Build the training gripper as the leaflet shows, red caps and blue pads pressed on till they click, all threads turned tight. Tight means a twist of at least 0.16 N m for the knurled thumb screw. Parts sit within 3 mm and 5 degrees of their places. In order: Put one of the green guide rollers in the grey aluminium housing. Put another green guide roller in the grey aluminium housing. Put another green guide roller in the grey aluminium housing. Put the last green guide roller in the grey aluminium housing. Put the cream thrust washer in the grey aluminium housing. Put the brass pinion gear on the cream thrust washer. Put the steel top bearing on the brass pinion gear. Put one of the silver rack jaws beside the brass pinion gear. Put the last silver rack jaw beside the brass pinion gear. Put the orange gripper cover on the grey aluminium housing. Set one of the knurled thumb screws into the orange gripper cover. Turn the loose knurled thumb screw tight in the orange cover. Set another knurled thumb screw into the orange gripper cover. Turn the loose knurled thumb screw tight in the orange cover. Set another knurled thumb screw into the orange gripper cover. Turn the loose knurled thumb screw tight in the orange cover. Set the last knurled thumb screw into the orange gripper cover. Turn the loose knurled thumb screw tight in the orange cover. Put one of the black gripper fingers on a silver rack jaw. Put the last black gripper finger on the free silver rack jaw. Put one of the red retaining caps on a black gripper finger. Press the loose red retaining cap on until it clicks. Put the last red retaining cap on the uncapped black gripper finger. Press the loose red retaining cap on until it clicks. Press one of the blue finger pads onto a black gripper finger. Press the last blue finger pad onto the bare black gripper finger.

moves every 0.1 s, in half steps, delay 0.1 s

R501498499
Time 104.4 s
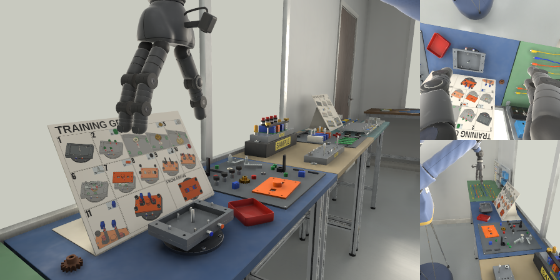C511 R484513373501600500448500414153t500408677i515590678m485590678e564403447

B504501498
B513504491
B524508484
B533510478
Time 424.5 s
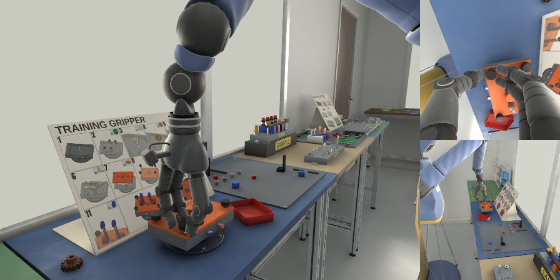C511 R488566381497600502424496565024t500476677i515522678m485523678e545403439

R503500500499472502500
Rt500505500i500496500m500496500
Rt500505500i500496500m500496500
Rt500501500i500496500m500496500
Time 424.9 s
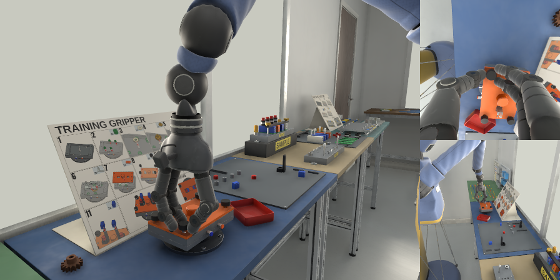C511 R488566381497600501416496555015t500481677i515518678m485519678e545402439

Ri500496500m500496500
Rt500503499i500499500m500499500
Rt500510496i500496498m500496498
Rt500515494i500492497m500492497
R501498498500502500500t500516493i500490496m500490496
R500496497500534500500t500515494
R498496496500574500500e488524519
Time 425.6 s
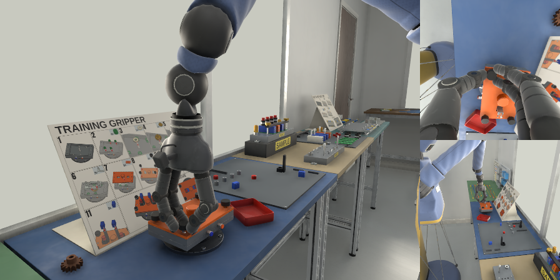C511 R488566381497600501418496558011t500483676i515516678m485516678e545403440

R497498498500596500500
R497496498500604500500
R497496498498602499500e484538533
R498498499498602499500
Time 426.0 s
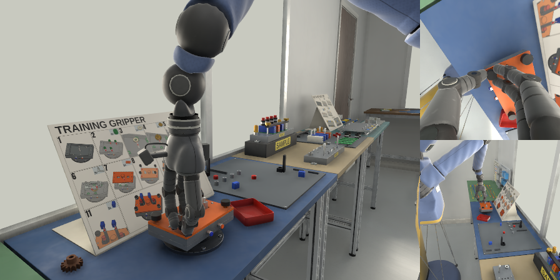C511 R488566381499600503476497597010t500483676i515516677m485516677e542410446

R498496499500602500500
R497496500500602500500
R499498502501602498500e487542533
R499496502501602498500
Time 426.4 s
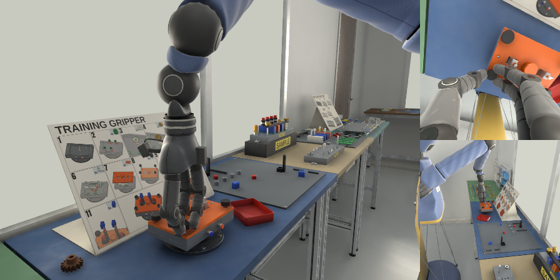C511 R487566381501600502550497586010t500483676i515516677m485516677e539419454

R500496500500600500500
R502496501500602500500e493542538
R502496501500602500500
R502498501500600500500
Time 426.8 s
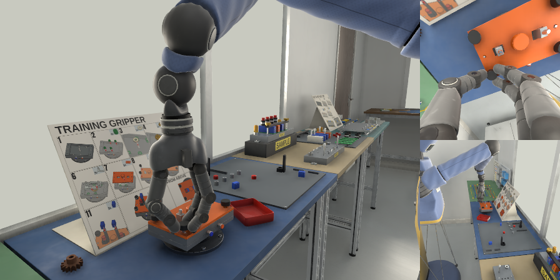C511 R487566382503600501596497528010t500483676i515516677m485516677e538428462

R502496501498602499500e497544536
R502496501498598499500
R503498500500598500500
R503496500500598500500e498542529
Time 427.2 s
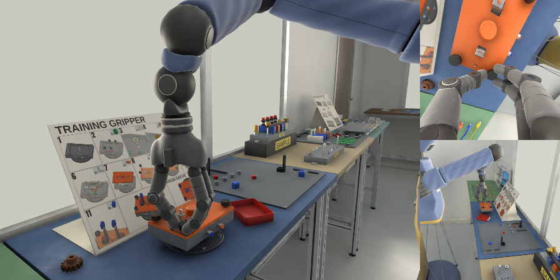C511 R487566382503600498589497455010t500484676i515516677m485516678e537437470

R504496498500596500500
R504498498498596499500e500534523
R504496498498596499500
R504496498500596500500
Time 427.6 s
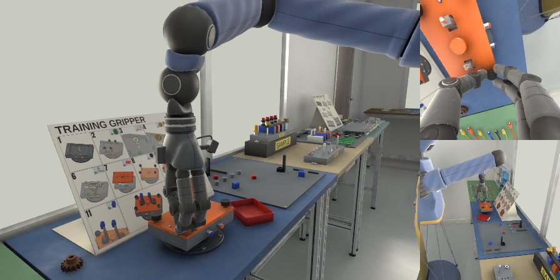C511 R487566383501600496536496407010t500484676i515516677m485516678e537444475

R502496497500596500500
R502496497498596499500e499528512
R502496497498594499500
R502496494500592500500
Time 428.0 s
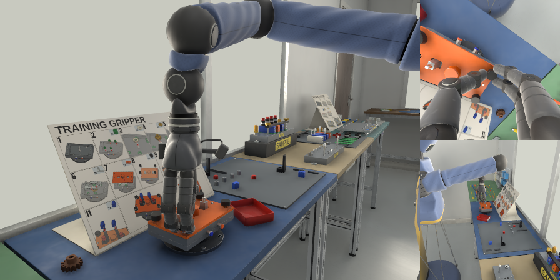C511 R488566383498600496466496406010t500484676i515516678m485516678e537451478

R502496494500594500500
R501498496498594499500e494526501
R501498496498590499500
R499496494500588500500
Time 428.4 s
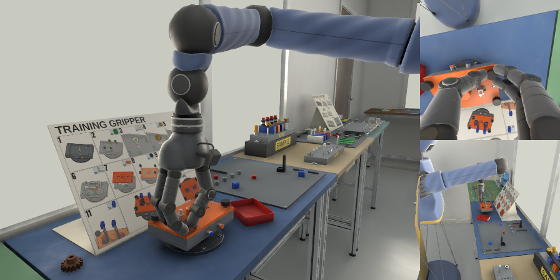C511 R489566382497600498413496450010t500484676i515516678m485516677e536457479

R499496494500576500500e496494489
R498496496500544500500
hold
R498496499
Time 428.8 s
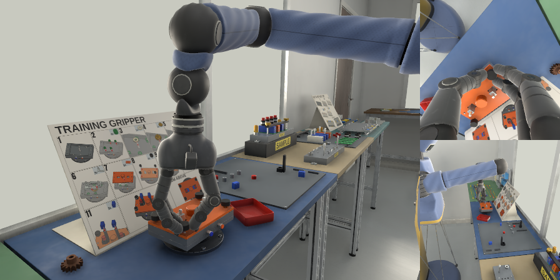C511 R489566382496600499400496492010t500483676i515516677m485516677e535456478

hold
Rt500509497i500493498m500494498
Rt500502499i500498499m500499499
Rt500499500i500501500m500501500
Rt500498500i500503500m500503500
Rt500497500i500504500m500504500
Rt500495499i500505500m500506500
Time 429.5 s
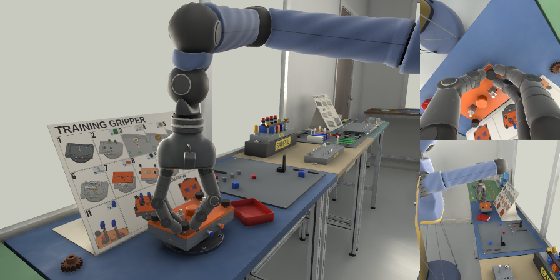C511 R488566382496600499400496492015t500480677i515518678m485518677e535456478

Rt500495499m500504500
Ri500503500
R501498498500488500500t500499500
R501496498502452501500
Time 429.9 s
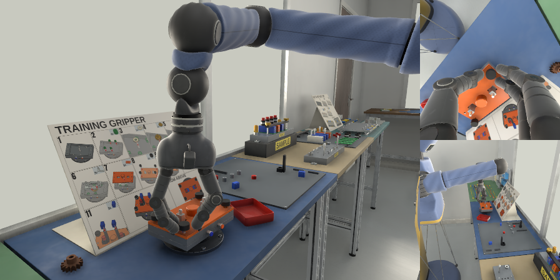C511 R488566382496600499401496490025t500475676i515522678m485522677e536456478

R500494500502418501500m500501500e507476501
R500494500501406498500
R500494500500408500500
R500496500500406500500e505476496
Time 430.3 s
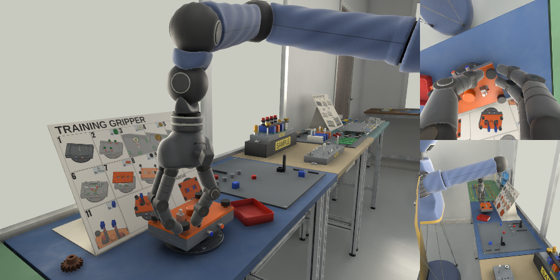C511 R488565382497600498422496437025t500476676i515523678m485523678e537451478

R497498500502406501500
R497496498502406501500
R498498499500406500500e505474494
R497498498500404500500
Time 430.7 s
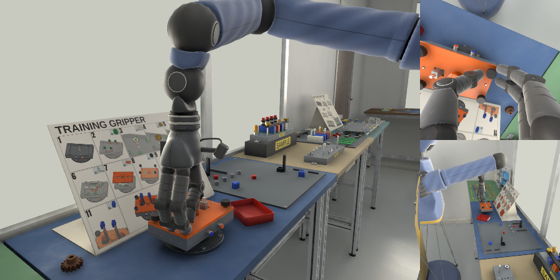C511 R488565383499600497481496402025t500476676i515523678m485523678e538444476

R497498498502402501500
R498498496502402501500e502466478
R498498496500402500500
R499498494500402500500
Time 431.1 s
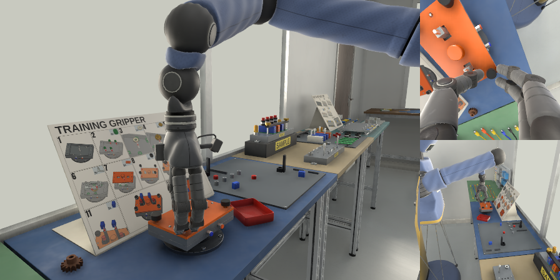C511 R487565383501600497552497415025t500476676i515523678m485523678e538437471

R498498496500404500500e500462470
R500498497502404501500
R501496496502402501500
R502496494500398500500
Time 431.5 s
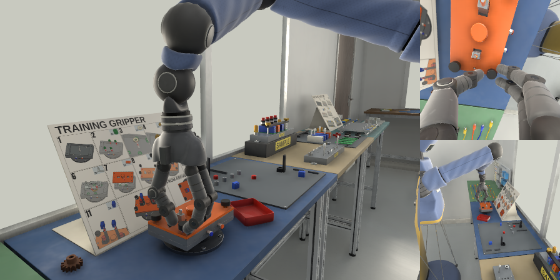C511 R487565382503600499595497470025t500476676i515523678m485523678e538428464

R502498494500398500500e504460462
R501498496500398503500
R501498496500398503500
R504498495500398500500e507462462
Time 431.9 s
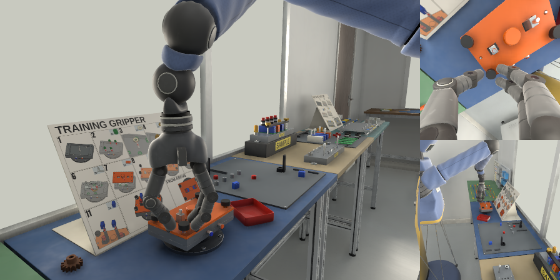C511 R487565382502600502589497545025t500476676i515523678m485523678e539419455

R504498495500398500500
R502498497500398500500
R502498497500398500500e511462463
R504496498502398501500
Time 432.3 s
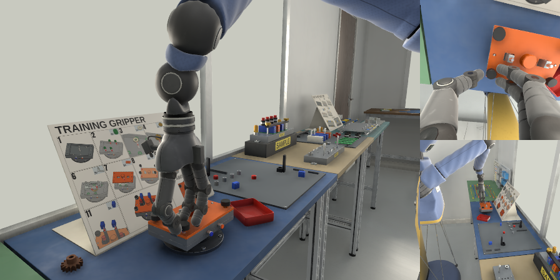C511 R487565381501600503533497594025t500476676i515523678m485523678e542410446

R506496499500398503500
R505500496500398500500
R503500500500398500500e513470467
R503502500500398500500
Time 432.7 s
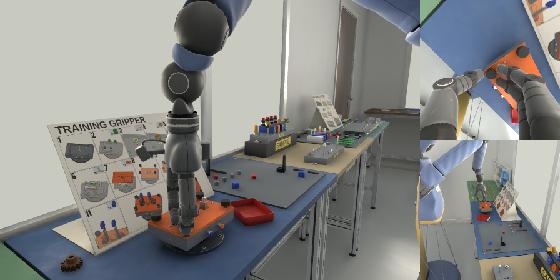C511 R488566381498600503458496591025t500476676i515523678m485523678e545403438

R504502501500404500500t500503500i500497500m500498500
R504502501500436500500t500504500i500496500m500496500
Rt500504500i500496500
R500498500500496500500t500504500i500496500m500496500
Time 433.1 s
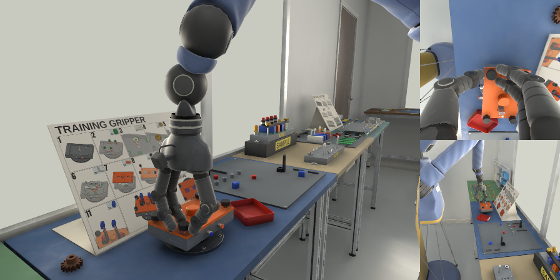C511 R488566381497600502416496554020t500479676i515520678m485521678e546399434

Rt500504500i500496500m500496500
Rt500504500i500496500
Rt500499500i500496500m500496500
Rt500502500i500499500m500499500
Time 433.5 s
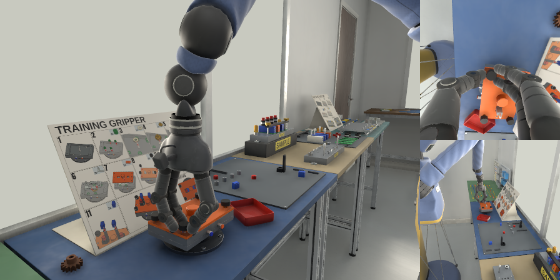C511 R488566381497600502416496554014t500480677i515516678m485517678e546399434

Rt500507497i500495498m500495498
Rt500514495i500492497m500492497
R501498498500506500500t500515494i500490496m500490496
R501498498500538500500t500515494i500490496m500490496
R500498497500578500500i500490496m500489496e489524527
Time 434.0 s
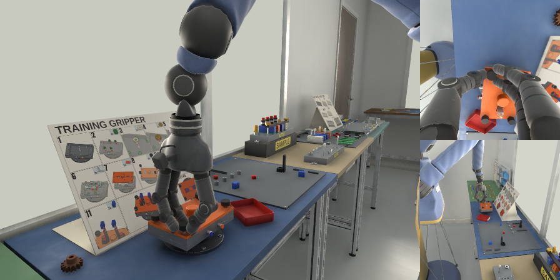C511 R488566381497600502423497564011t500483676i515515678m485516677e546400435

R497498498500598500500t500513495i500491497m500491497
R498496499500600500500t500514494i500490496m500490496
R498498499500602500500e483536538
R498498499500600500500
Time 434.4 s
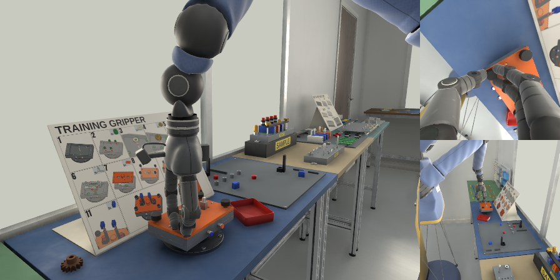C511 R488566381500600503487497599010t500483676i515515677m485516677e543407443

R498496499500600500500m500490497
R498498499500602500500e486540537
R500498500500604500500
R500496500500602500500
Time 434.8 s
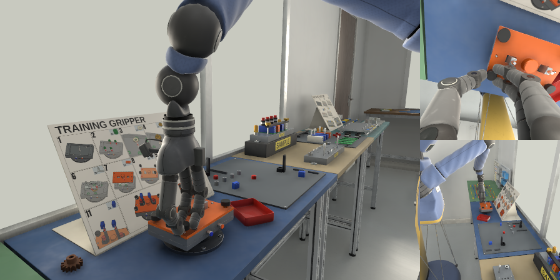C511 R487566381502600502559497581010t500483676i515515677m485516678e540416451

R500498500500600500500e491542538
R500498500500602500500
R502496501500602500500
R502498501498602499500e495544539
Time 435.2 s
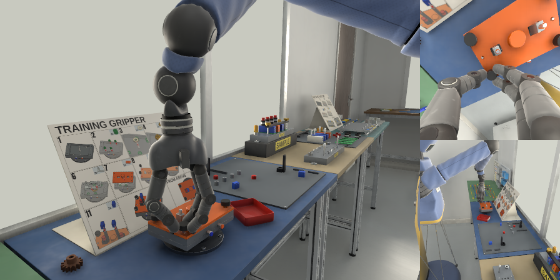C511 R487566382503600500598497518010t500483676i515515677m485516678e538425460

R502498501498602499500
R503496500500600500500
R503498500500598500500
R503498500500598500500e498540532
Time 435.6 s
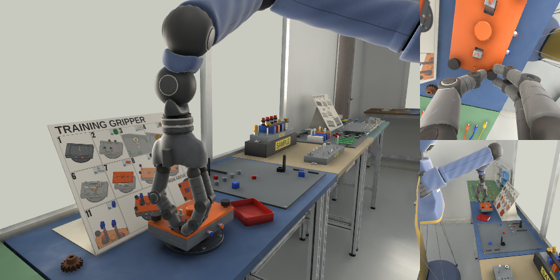C511 R487566382502600498584497446010t500483676i515515677m485516678e538434468

R503496500500596497500
R502496497500596497500
R502498497500596500500e498534522
R502498497500598500500
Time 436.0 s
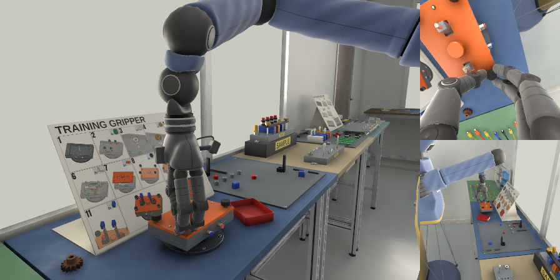C511 R488566383501600496526496404010t500483676i515515677m485516678e538442474

R502496497500596500500
R502496497500598500500e497532513
R502498497500596500500
R501498496500596500500
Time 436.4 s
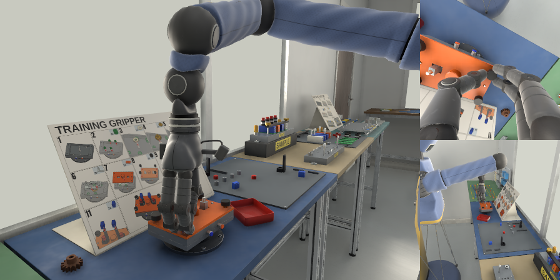C511 R488567383498600497456496410010t500483676i515515677m485516678e537449477

R501496496498594499500e497526508
R501498496498594499500
R501498496500596500500
R501496496500596500500e492522494
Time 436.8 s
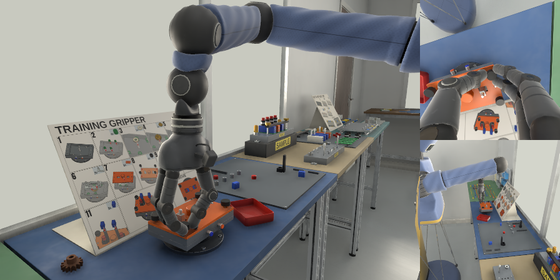C511 R489566382496600498408496461010t500483676i515515678m485516678e536455478

R500498497500568500500
R500498497500530500500
hold
hold
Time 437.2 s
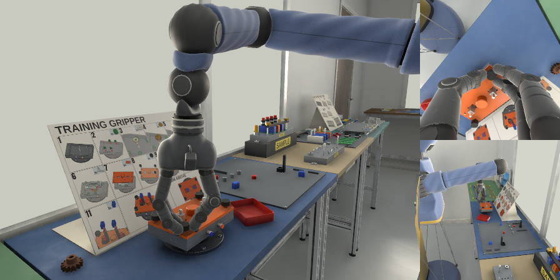C511 R489566382496600499400496491012t500482677i515515678m485516678e535457478

Rt500509497i500494498m500493498
Rt500502499i500499499m500498499
Rt500499500i500501500m500501500
Rt500498500i500502500m500503500
Rt500497500i500504500m500504500
Rt500495500i500506500m500506500
Rt500495500i500507500
R501498498t500497500i500504500
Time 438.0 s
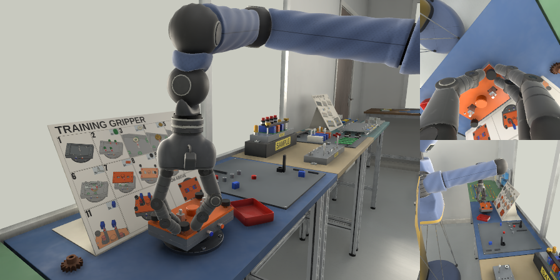C511 R488566382496600499400496491023t500477677i515521678m485522678e535456478

hold
hold
R500496497500488500500
R500494500500452500500
R500494500502420501500
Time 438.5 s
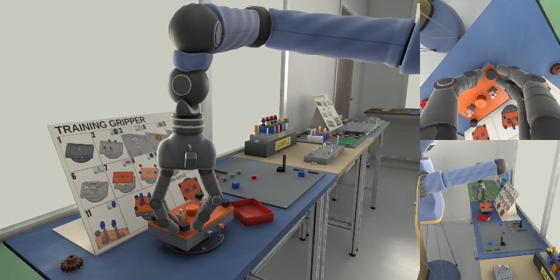C511 R488566382496600499402496482025t500475677i515523678m485523678e536455478

R500494500502408501500e507474501
R498494499500406500500
R497496500500404500500
R498498499502404501500e505472494
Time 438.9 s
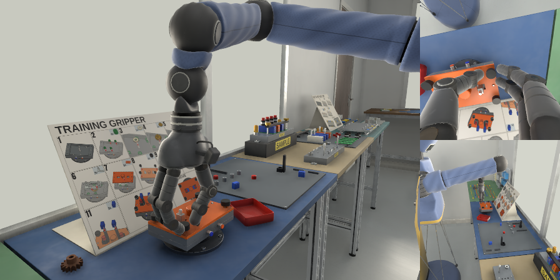C511 R488565382497600497435496424025t500475677i515523678m485523678e537450478

R498498499502402501500
R498498499502404501500
R497498498500402500500e503472487
R498496499500402500500
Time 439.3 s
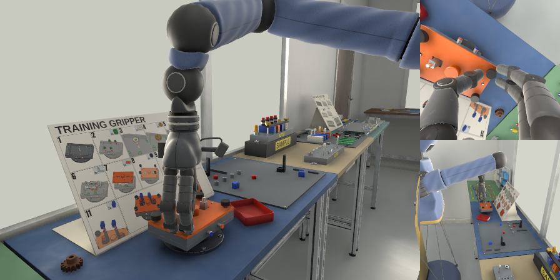C511 R488565383499600496502496400025t500475677i515523678m485523678e538443475

R498498496502402501500
R498498496502404501500e498466473
R499498494500404500500
R498498496500402500500
